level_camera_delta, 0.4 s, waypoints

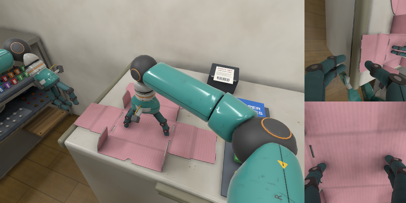R -21 472 385, 0 100 1, -95 0 32, 126, tips 0 -73 145, 12 71 147, -12 71 147. L -311 447 480, 51 84 -17, 80 -54 -26, 40, tips 0 29 145, 12 -28 147, -12 -28 146. Base. Camera 1269, 0 68 74, 100 0 0

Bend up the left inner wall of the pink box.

R475510510499500499490t500501501i500500500m500500500 L502507502500500500500t500500500i500499500m500500500 B500500500
